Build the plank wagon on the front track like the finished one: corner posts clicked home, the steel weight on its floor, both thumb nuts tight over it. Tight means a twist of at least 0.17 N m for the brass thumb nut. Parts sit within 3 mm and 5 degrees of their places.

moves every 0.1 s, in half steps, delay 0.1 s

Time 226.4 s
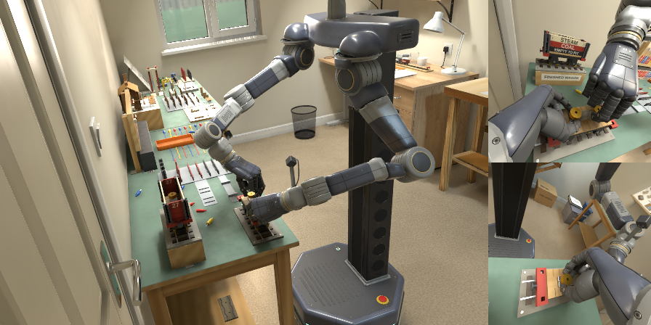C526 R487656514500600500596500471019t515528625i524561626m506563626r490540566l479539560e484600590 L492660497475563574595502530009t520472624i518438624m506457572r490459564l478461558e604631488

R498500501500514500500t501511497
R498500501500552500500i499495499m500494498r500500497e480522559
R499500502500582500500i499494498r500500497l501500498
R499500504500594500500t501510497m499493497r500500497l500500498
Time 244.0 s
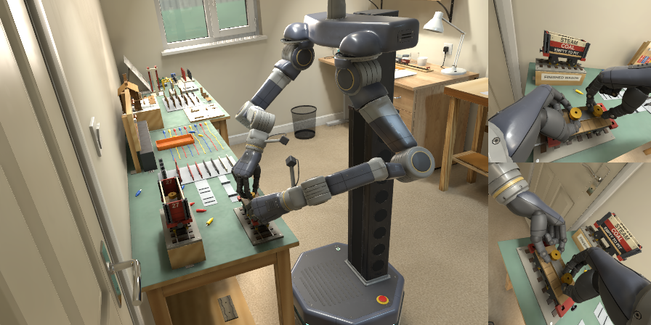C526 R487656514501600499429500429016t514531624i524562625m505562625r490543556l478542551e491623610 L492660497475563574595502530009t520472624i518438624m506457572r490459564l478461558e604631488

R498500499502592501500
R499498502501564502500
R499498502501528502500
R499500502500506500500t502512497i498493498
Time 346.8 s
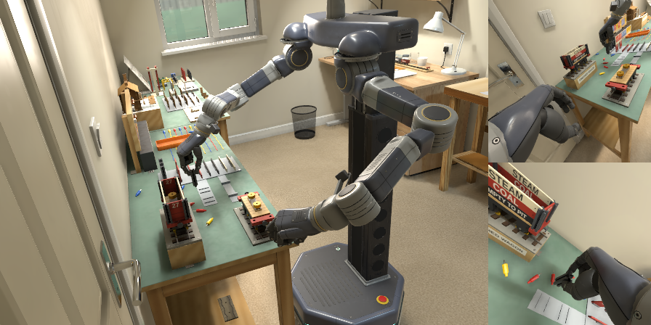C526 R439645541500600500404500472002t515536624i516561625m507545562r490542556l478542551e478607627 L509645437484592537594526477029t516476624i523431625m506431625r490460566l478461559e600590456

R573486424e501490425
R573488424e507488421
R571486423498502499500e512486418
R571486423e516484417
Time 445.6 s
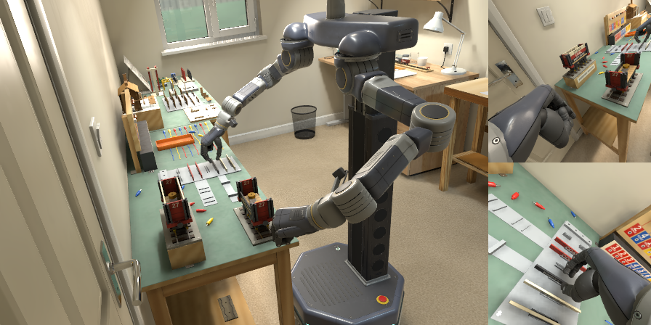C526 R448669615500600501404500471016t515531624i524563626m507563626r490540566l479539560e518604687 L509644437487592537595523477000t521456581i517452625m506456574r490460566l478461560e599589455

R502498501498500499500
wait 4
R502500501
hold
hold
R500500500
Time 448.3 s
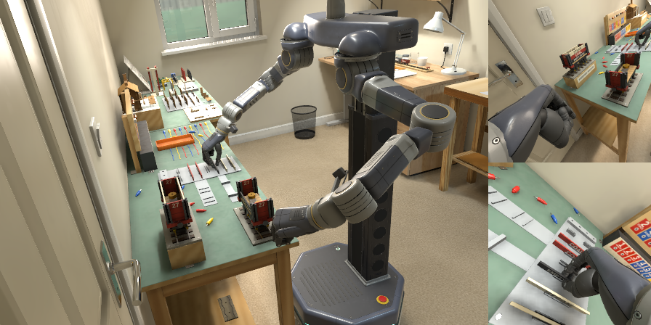C526 R447674615500600500404500471002t515537625i525554627m507554626r490540566l479539560e519608685 L509644437487592537595523477000t521456581i517452625m506456574r490460566l478461560e599589455

R502462499t501510496i498495497m499494497r500500497l501500497
R508442488502500501500t501512495i498494497e483474507
R515430471i499494498m500494498r500500497e474476503
R524438447501500502500t501511496r500500497l501500497e465496485
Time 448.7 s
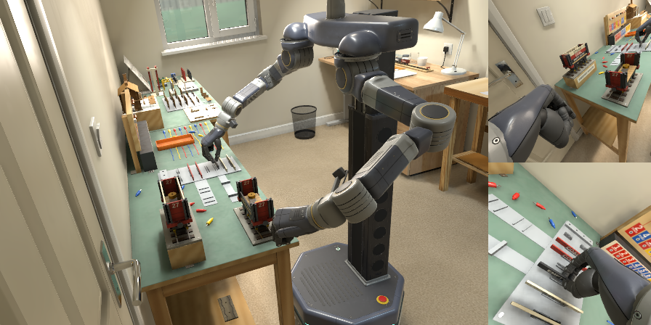C526 R448667614500600500404500471000t515539624i524553625m506554625r490540564l479539557e518604686 L509644437487592537595523477000t521456581i517452625m506456574r490460566l478461560e599589455

R534454427e455514470
R540466414r500500497e445524454
R544472409502500501500r500500497l500500498e436528441
R545474407501500502500e434528428
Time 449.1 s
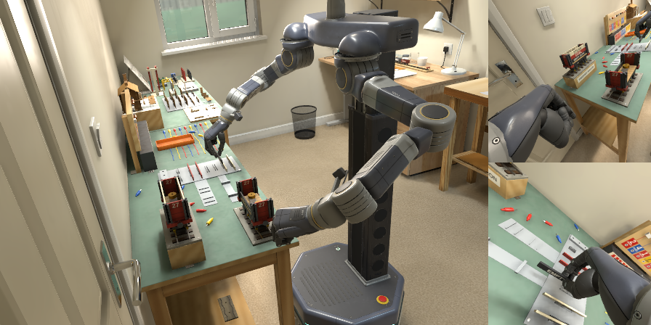C526 R455656599499600501404499471000t515538624i524553626m507553626r491540561l480539555e508606681 L509644437487592537595523477000t521456581i517452625m506456574r490460566l478461560e599589455

R544474409r499501497l500500498e434524420
R544474409502500501500e434520407
R544474409e435516397
R545474407501500502500t502511497r500501499l500501499e441510390
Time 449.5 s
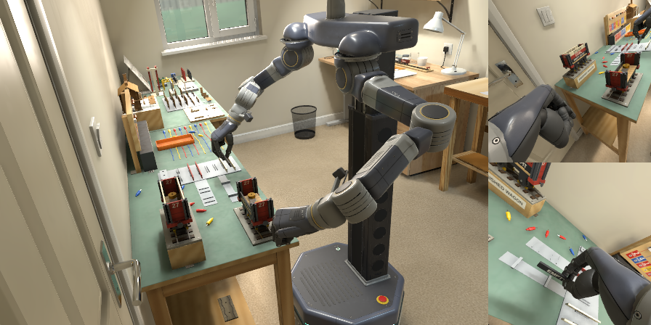C526 R464650578498600502404499471000t515538624i524553626m507553626r490540558l479539552e494611663 L509644436487592537595523477000t521456581i517452625m506456574r490460566l478461560e599589455

R543474406e451504385
R545474407e460498382
R546474409501498502500r500501499l500501499e470490378
R544472409e480486379
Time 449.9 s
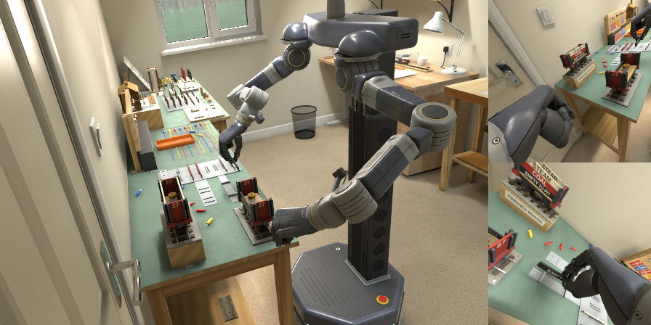C526 R473645557497600503404498471000t515538624i524553626m507553626r490541557l479540552e483613638 L509644436487592537595523477000t521456581i517452625m506456574r490460566l478461560e599589455

R545472407e492482381
R545474407499500502500m499494497r499501499l500501500e501478384
R546474409501500502500e509474386
R544472409e518472391
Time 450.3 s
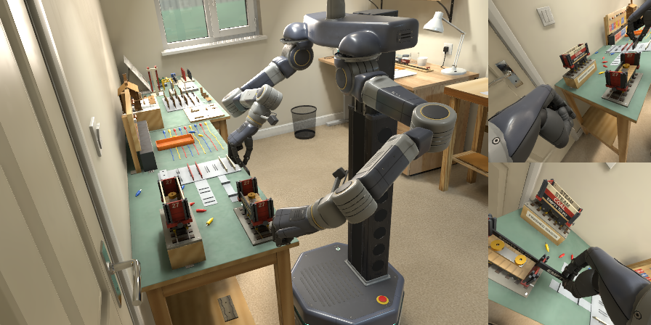C526 R483639536495600504404497471000t515538624i524553626m507553626r490542556l478541551e480609612 L509644436487592537595523477000t521456581i517452625m506456574r490460566l478461560e599589455

R543472411e526470399
R541478418499500502500e531470411
R536488429e530476428
R526508449499498502500
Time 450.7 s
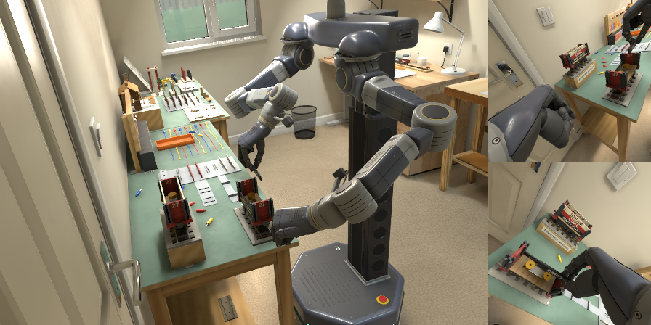C526 R492633517494600506404496471000t515538624i524553626m506553626r489543556l478542551e485602589 L509644436487592537595523477000t521456581i517452625m506456574r490460566l478461560e599589455

R515526469
R508534488
R502532499
R501518502
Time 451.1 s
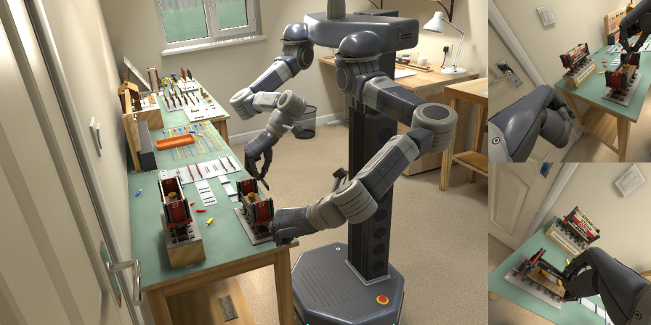C526 R495638508494600506404496471000t515538624i524553626m506553626r489543556l478542551e490602582 L509644436487592537595523477000t521456581i517452625m506456574r490460566l478461560e599589455

hold
hold
R504502501499502504500
R504506501500502506500
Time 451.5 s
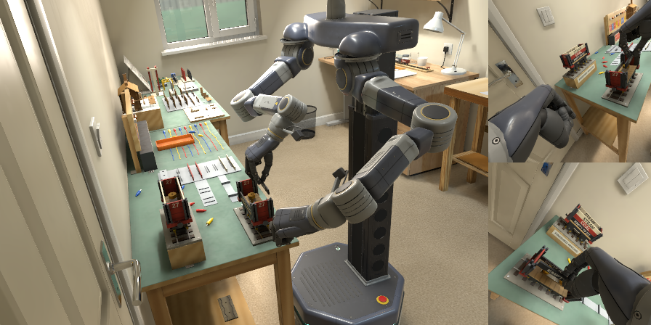C526 R495640508494600506405495471000t515538624i524553626m506553626r489543556l478542551e490603583 L509644436487592537595523477000t521456581i517452625m506456574r490460566l478461560e599589455

R501508502500502506500
R501508502500502506500
R501510502
R501510502499500502500
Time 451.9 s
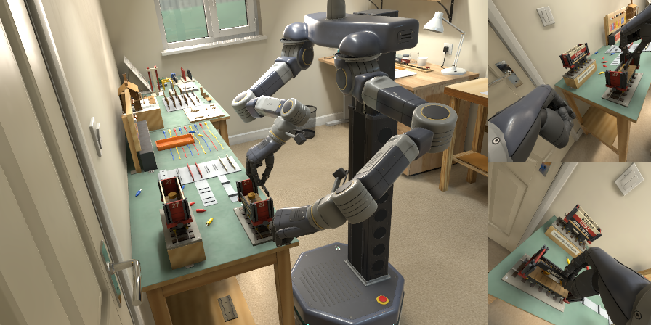C526 R496642508489599506404491472000t515538624i524553626m506553626r489543556l478542551e491604582 L509644436487592537595523477000t521456581i517452625m506456574r490460566l478461560e599589455

R502508501
R502506499498500499500
R504504499494500498500
R501504502492500498500
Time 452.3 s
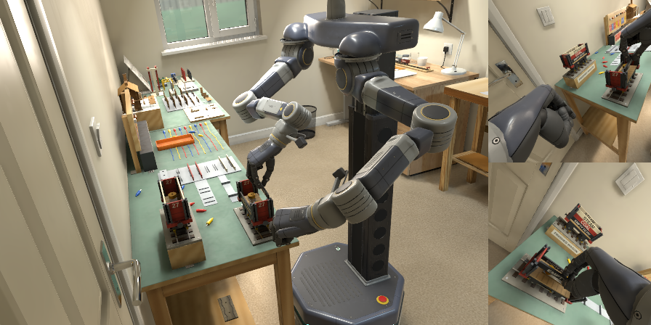C526 R496644507488599505404490472000t515538624i524553626m506553626r489543556l478542551e492605582 L509644436487592537595523477000t521456581i517452625m506456574r490460566l478461560e599589455

R501504504492500498500
R501504504492500498500
R501506504
R501504504498500499500
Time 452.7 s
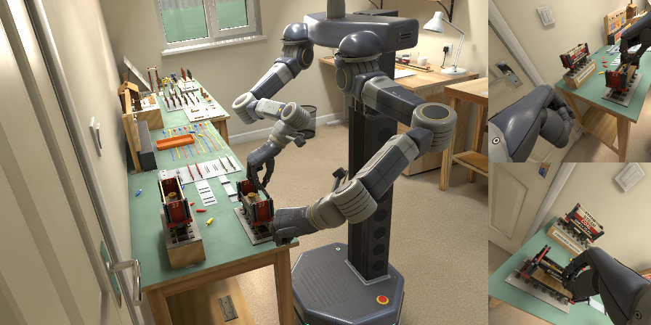C526 R496645507490600500404490473000t515538624i524553626m506553626r489543556l478542551e491607585 L509644436487592537595523477000t521456581i517452625m506456574r490460566l478461560e599589455

hold
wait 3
R501498504
hold
hold
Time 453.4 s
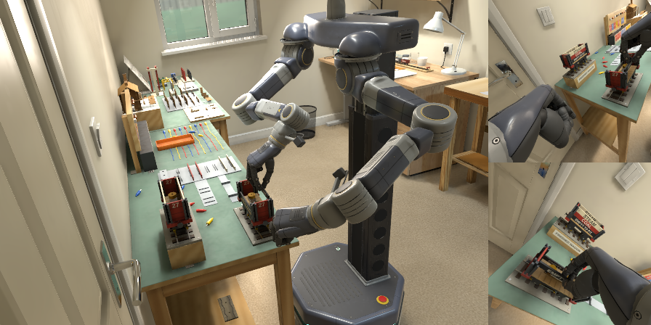C526 R495646508490600499404491473000t515538624i524553626m506553626r489543556l478542551e491608585 L509644436487592537595523477000t521456581i517452625m506456574r490460566l478461560e599589455

hold
R501516502e499500502
R501532502
R501542502
R501544502501500498500
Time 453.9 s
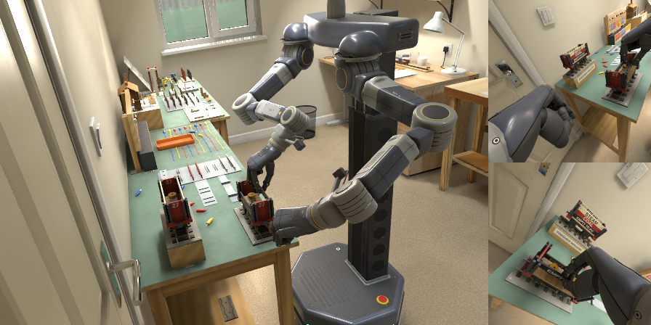C526 R495650508490600499404491473000t515538624i524553626m506553626r489543556l478542551e491608586 L509644436487592537595523477000t521456581i517452625m506456574r490460566l478461560e599589455

R501536502
R501522502
R501510502
hold
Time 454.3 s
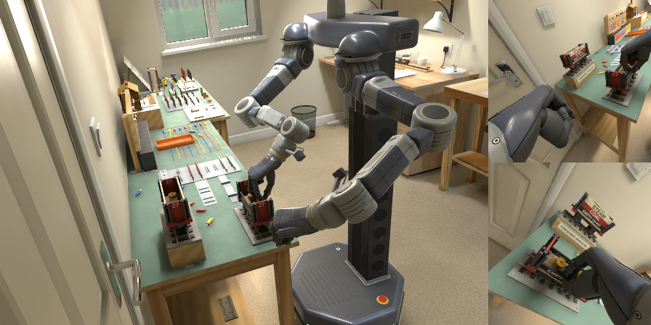C526 R495658508491600500404492473000t515538624i524553626m506553626r489543556l478542551e493612587 L509644436487592537595523477000t521456581i517452625m506456574r490460566l478461560e599589455

hold
Rt500506499i499497499m500497499
Rt500499500i500499500m500499500
Rt500499500i500502500m500502500
Rt500497500i500503500m500503500
Rt500497500i500504500m500504500
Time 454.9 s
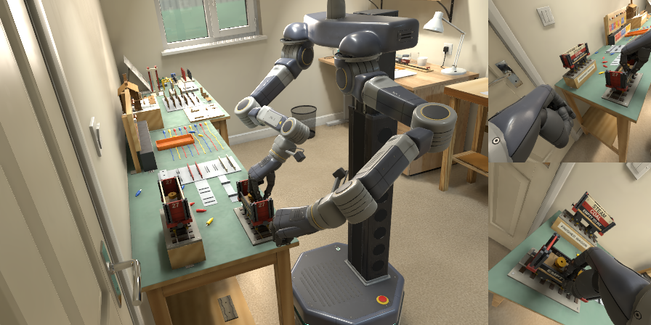C526 R495658508491600500404491473002t515537625i524554626m507554626r489543556l478542551e493612587 L509644436487592537595523477000t521456581i517452625m506456574r490460566l478461560e599589455

Rt500493500i500509500m500508500r500499502l500499501
Rt500496500r500498506l501497503
Ri500507500m500507500l500499504
Ri500505500m500505500r501498504l501499503
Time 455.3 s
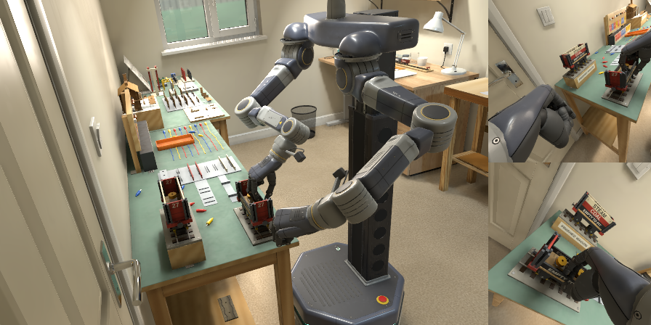C526 R496658508491600500404492473013t515531625i524560625m506560625r490541558l478541552e493612587 L509644436487592537595523477000t521456581i517452625m506456574r490460566l478461560e599589455

Rr500500505l500501504
Rl501499504
R499498502i500502500l501499504
R499488502r500500502
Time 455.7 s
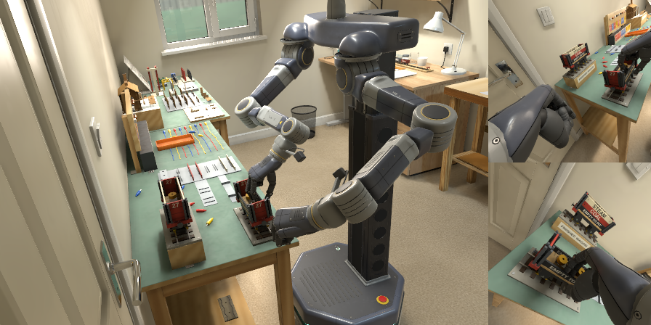C526 R496658508491600500404491473017t515531625i524563625m506563625r490540564l478540557e493612587 L509644436487592537595523477000t521456581i517452625m506456574r490460566l478461560e599589455

R501472502
R501456502i500500501m500499500e490480493
R501448502i500498500m500498500e488474490
R501442504e490474493
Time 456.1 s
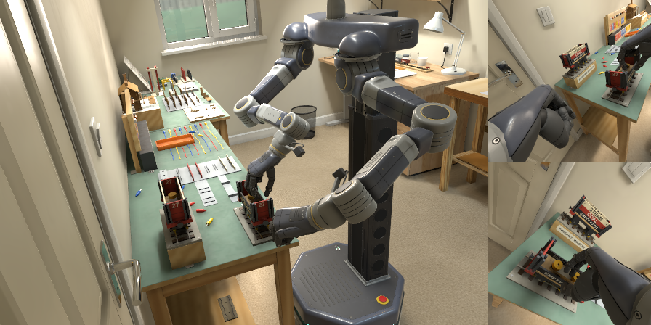C526 R495652508491600499404491473018t515531625i524565625m506565625r490540566l479539559e492610586 L509644436487592537595523477000t521456581i517452625m506456574r490460566l478461560e599589455

R500436508e490474493
R490444518i500499500m500499500
R478466533
R463488554501498498500
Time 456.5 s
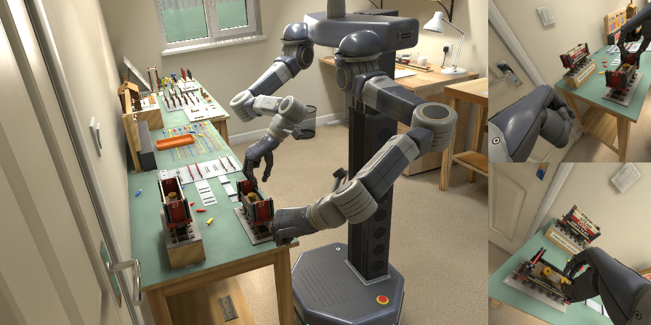C526 R494640509491600499404491473016t515531625i524563625m506563625r490540566l479539559e489605586 L509644436487592537595523477000t521456581i517452625m506456574r490460566l478461560e599589455

R449506572e466514578
R440516582501500498500e468518593
R439518586e477520599
R441518587501500498500e484518602
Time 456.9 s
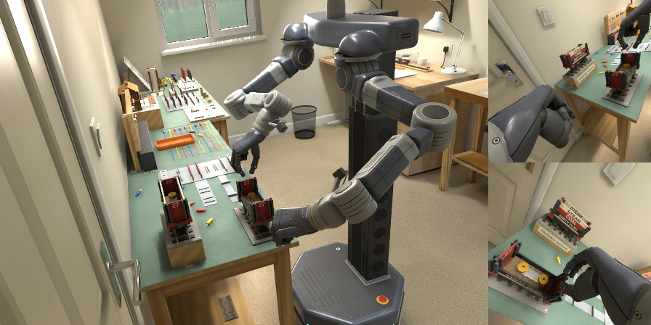C526 R484640524493600500404493472016t515531625i524562625m506562625r490540566l479539559e482607602 L509644436487592537595523477000t521456581i517452625m506456574r490460566l478461560e599589455

R441518585e490514603
R439518584501500498500e498512604
R439518586e506510604
R439518586501500498500e515508603
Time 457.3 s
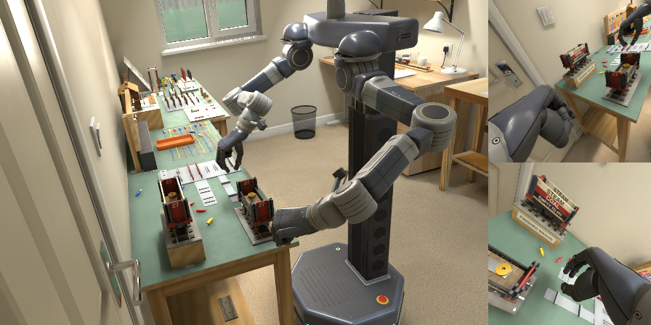C526 R470644542494600500404494472016t515531625i524562625m506562625r490540566l479539559e480611625 L509644436487592537595523477000t521456581i517452625m506456574r490460566l478461560e599589455

R439518586e521502598
R439518586501500498500e525498591
R439518586501500496500e531498586
R437518585e535498579
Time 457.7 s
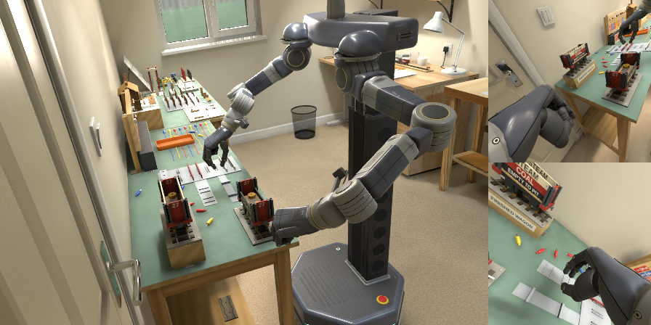C526 R457648561496600500404496472016t515531625i524562625m506562625r490540566l479539559e485612647 L509644436487592537595523477000t521456581i517452625m506456574r490460566l478461560e599589455

R437518585501500498500e533492570
R439518586e533490564
R439516586499500498500e533488556
R439516586e529486548
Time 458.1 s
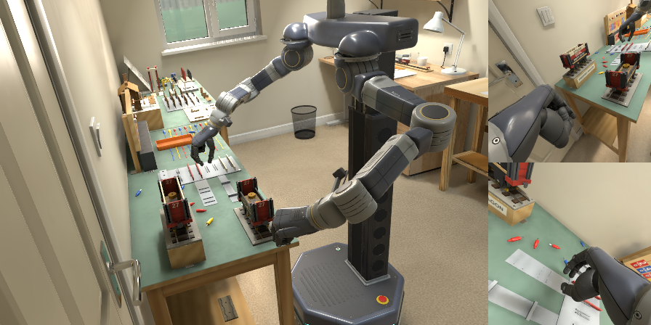C526 R443653579498600500404498471016t515531625i524562625m506562625r490540566l479539559e492610663 L509644436487592537595523477000t521456581i517452625m506456574r490460566l478461560e599589455

R439518586e525486541
R442520583501500498500
R445520578
R456528562
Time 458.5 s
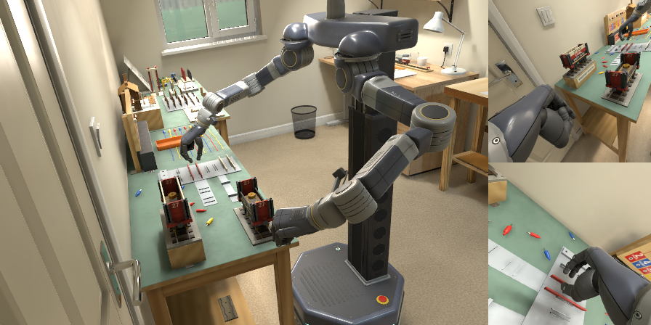C526 R429657598500600500404500471016t515531625i524562625m506562625r490540566l479539559e498607672 L509644437487592537595523477000t521456581i517452625m506456574r490460566l478461560e599589455

R471542541500500500500
R485548523e505510497
R495542509
R499526504
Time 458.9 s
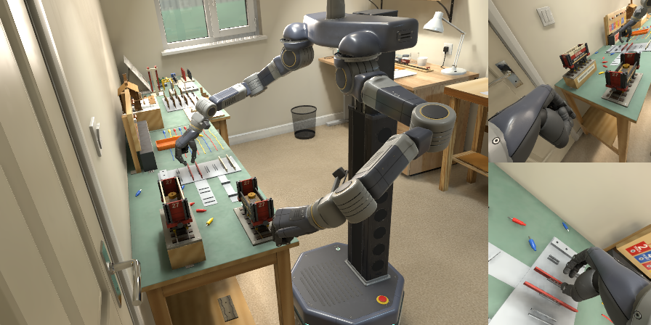C526 R422666607500600500404500471016t515531625i524562625m506562625r490540566l479539559e501608673 L509644437487592537595523477000t521456581i517452625m506456574r490460566l478461560e599589455

R502510501
hold
hold
hold
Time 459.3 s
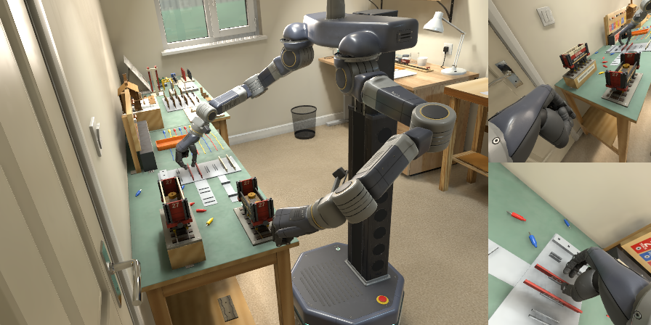C526 R422669608500600500404500471016t515531625i524562625m506562625r490540566l479539559e501610673 L509644437487592537595523477000t521456581i517452625m506456574r490460566l478461560e599589455

hold
hold
R502500501
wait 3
R502510501
R502522501500498500500
R502524501
